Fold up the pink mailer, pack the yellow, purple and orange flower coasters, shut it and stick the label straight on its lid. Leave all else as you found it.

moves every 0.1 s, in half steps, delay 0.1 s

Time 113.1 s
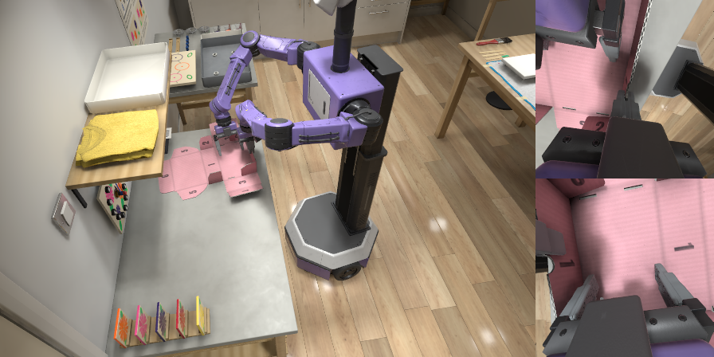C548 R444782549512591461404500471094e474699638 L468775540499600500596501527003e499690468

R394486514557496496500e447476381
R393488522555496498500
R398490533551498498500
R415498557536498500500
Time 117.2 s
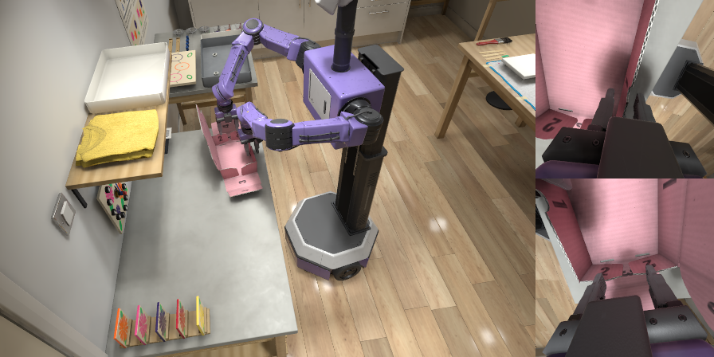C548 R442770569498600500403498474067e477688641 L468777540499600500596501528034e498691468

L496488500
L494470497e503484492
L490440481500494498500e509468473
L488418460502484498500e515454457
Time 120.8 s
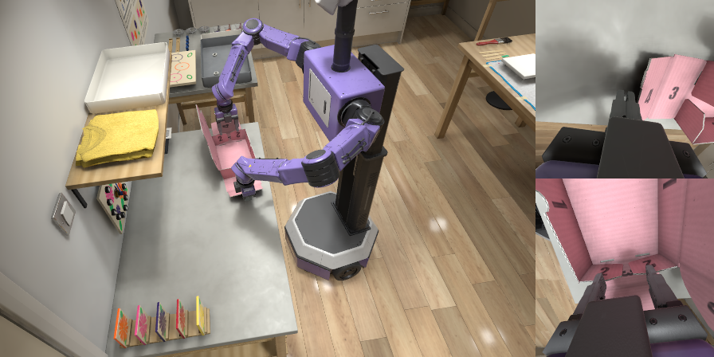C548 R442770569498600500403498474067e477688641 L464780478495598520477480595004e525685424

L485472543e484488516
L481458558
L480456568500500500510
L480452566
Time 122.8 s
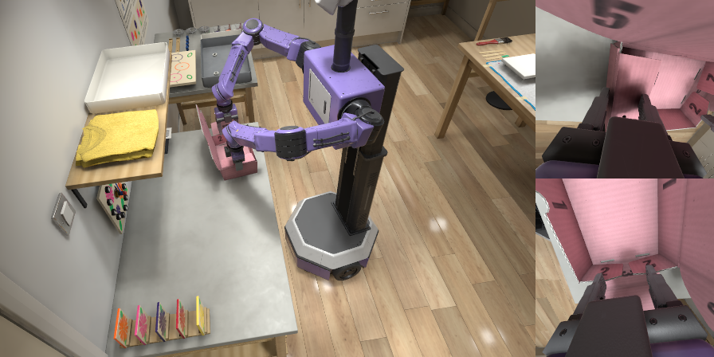C548 R442770569498600500404498474067e477688641 L453772519493598521477478595047e506682449

L475528489453496523492e480464588
L481528488460496532500
L487528486473498541490
L496528483483498546500
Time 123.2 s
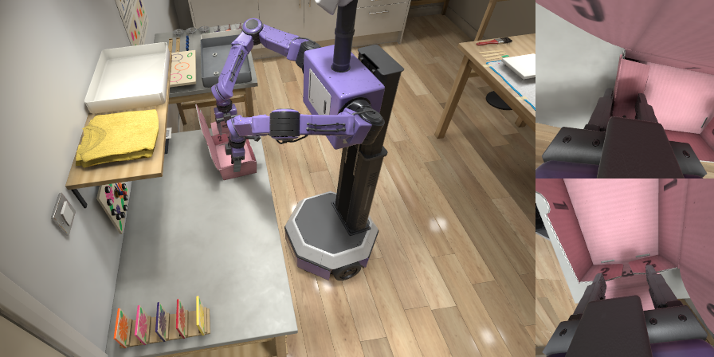C548 R442770569498600500404499474067e477687641 L451775516480598496476500597033e502676462

L502530484486500549490e506460551
L504530484486500549489e504472555
L503528488486500549495e498492556
L495520489486500549500e494504552
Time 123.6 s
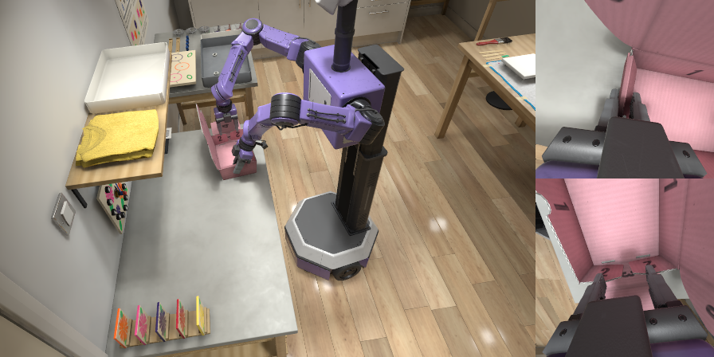C548 R442770569499600500404499474066e477687640 L450778515454588489476500597022e503669471

L487506488489500545500e492514533
L487498488492500533500e492516513
L489498491496500518487e496510504
Le498504500
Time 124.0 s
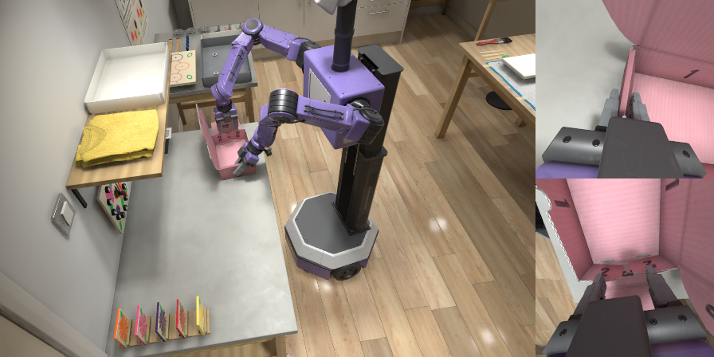C548 R442770569499600500404499474067e477688640 L450779514435574484476499597022e502670477

L496500498498500502500
hold
hold
hold
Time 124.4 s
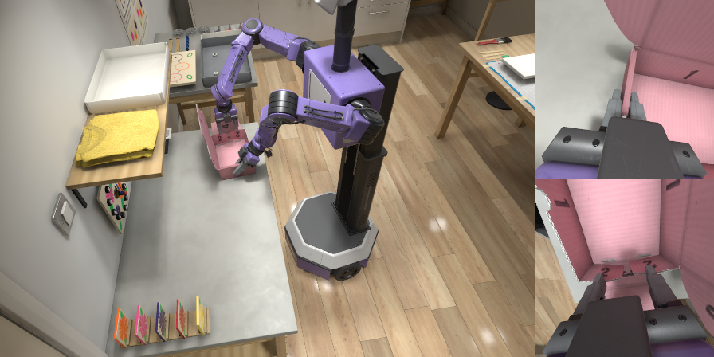C548 R442770569499600500404499474067e477687640 L450779514434573485477499597015e502670477

hold
hold
L494506497494498499506e496510502
L494512497490498499500e494518503
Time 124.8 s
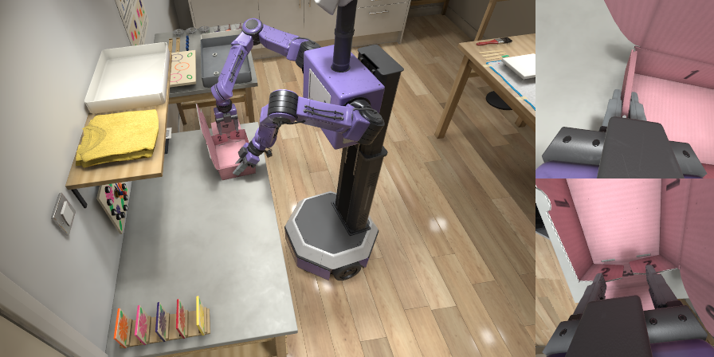C548 R442770569499600500404499474067e477687640 L450779513434573484477500597014e502670477

L496516498486498498500e491524507
L496520498482498496500e491528511
L496526498480498496500e488534515
L496532498481498494506e486542515
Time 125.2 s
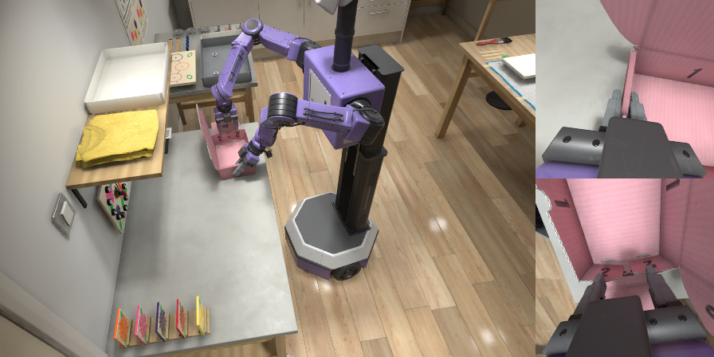C548 R442770569499600500404499474067e477687640 L450779513434573480477506597016e502672477

L496534498481496494500e486542517
L496536500482496496510e488540519
L494534501484496498506e489536523
Le492530521
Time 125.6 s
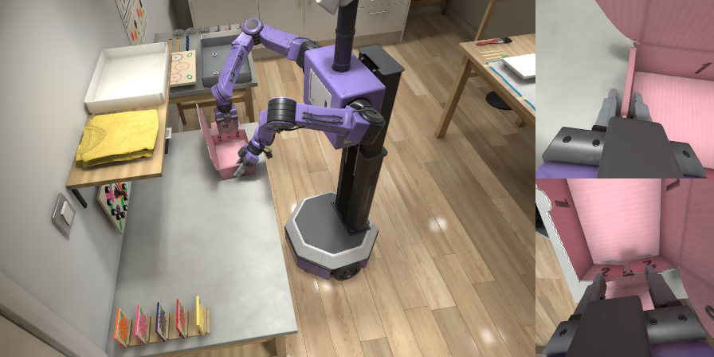C548 R442770569499600500404499474066e476687640 L450781512437574475478514597026e500676476

R498518504 L492522503
L492516503
L492512503
R498518504 L492510503
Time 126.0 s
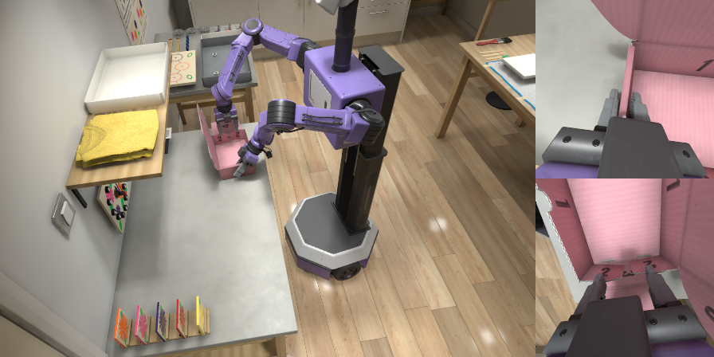C548 R442770569499600500404499474066e476688640 L450781513438575474479516597023e500677475

L492510503
R498518502
hold
hold
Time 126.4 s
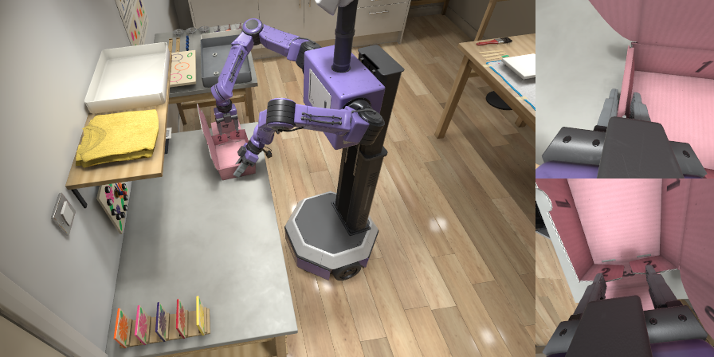C548 R442770569500600500404500474066e477688640 L450781513438574473478517596024e500676476

hold
hold
R498494502
R497472506498504498500
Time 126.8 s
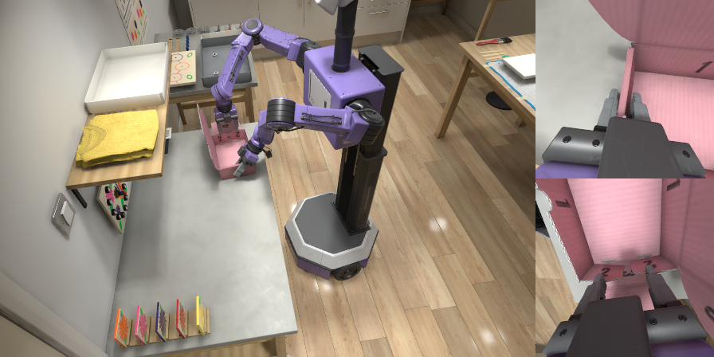C548 R442770569500600500404500474066e477687640 L450781513438573473478517596024e500676476

R493466525496528496500e521494527 L494512501498496504500
R489470547495554493460e532500540
R485484563495576491460e537504544
R482492568493586489460e539506545
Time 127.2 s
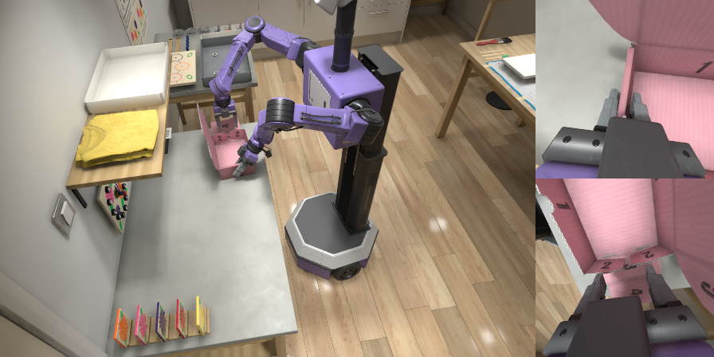C548 R441765574502600498400502490051e479687643 L450781513438574473478517596024e500676477

R482494570493588487472e541510545
R482496570493588487500
R482500570493588487500
R480506570493588487500
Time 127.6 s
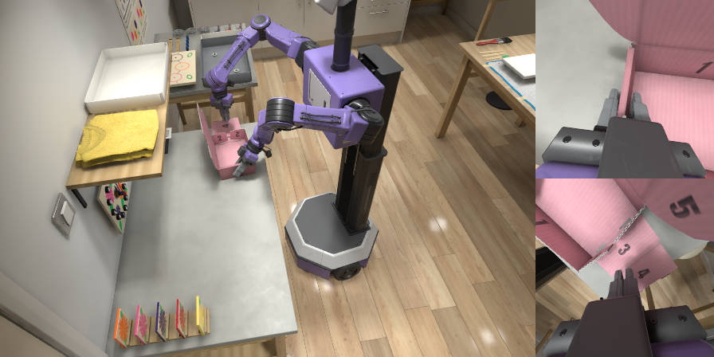C548 R439764585506600492408508538005e486688651 L450781513438573473478517596024e500676477

R480514568493588487500
R478522566495588489500
R479530564495588489500
R479538562495584489500
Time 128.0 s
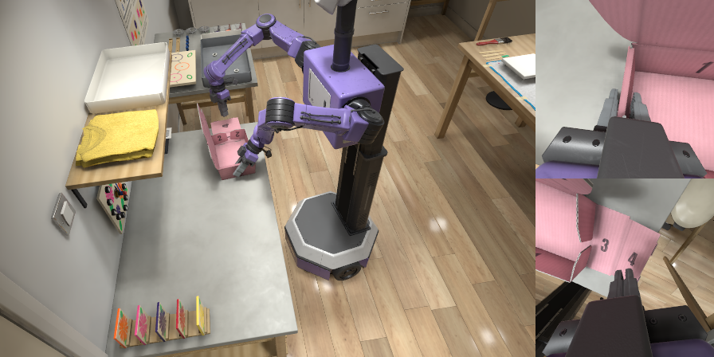C548 R436766596507599485438516577005e492690657 L450781513438573473478517596024e500676477

R476552570495572489500
R476558574495554491500
R479548558496532496500
R488528533
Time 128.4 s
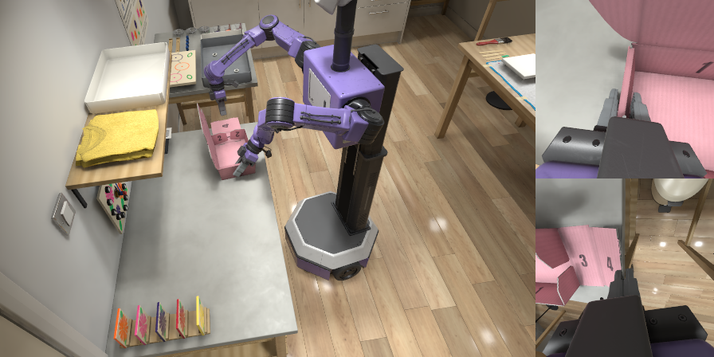C548 R432773607506598480473521594005e496693660 L450781513438573473478517596024e500676477

hold
hold
R498502500502500500500
hold
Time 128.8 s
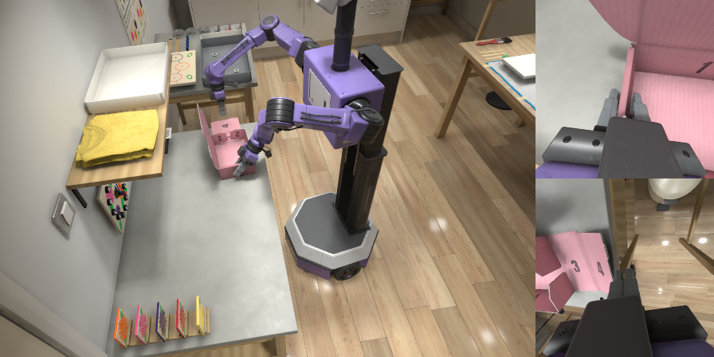C548 R432775609505598479476521595005e497694660 L450781513438573473478517596024e500676477

hold
hold
R499528492500502500500
R502548484500504500500
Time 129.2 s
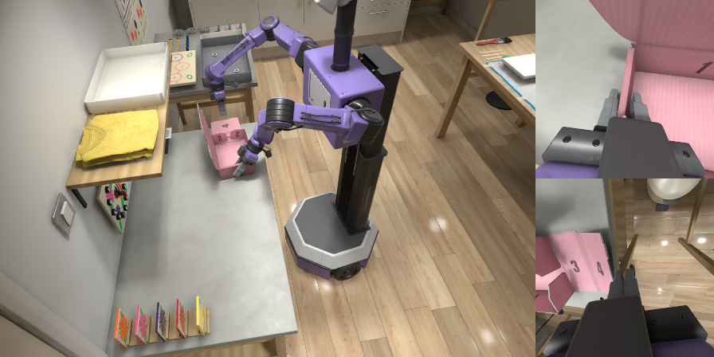C548 R432775609505598480476520595005e497694660 L450781513438573473478517596024e500676477

R505548476e485508492
R505524470
R508488463
R509462453
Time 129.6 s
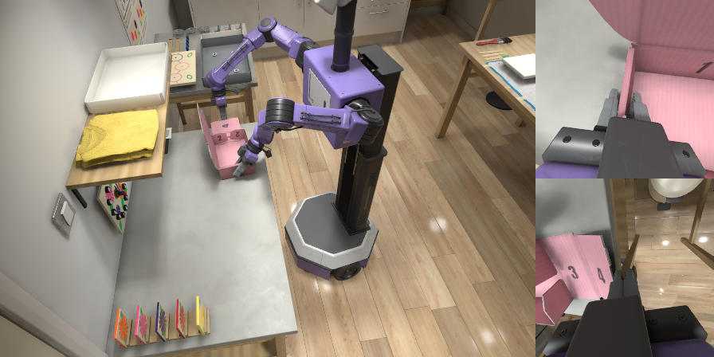C548 R433781606504598480478520595005e495695659 L450781513438573473478517596024e500676477

R511450439
R514450427498500498510
R512450431
R511452441500500498528
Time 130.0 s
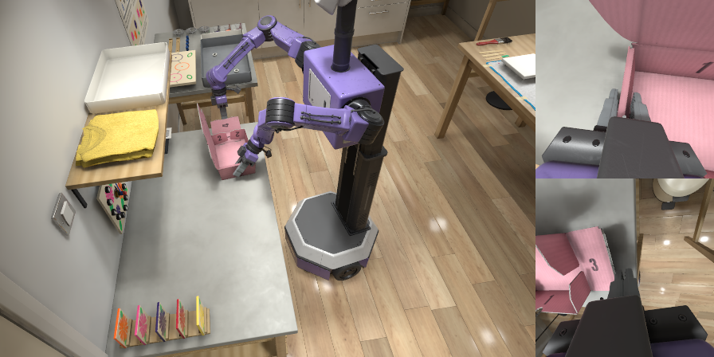C548 R435773596504598480478520595004e494693658 L450781513438573473478517596024e500676477

R507456453500500500500
R507464458498500500540
R507472460492500499540
R507480457488500497539
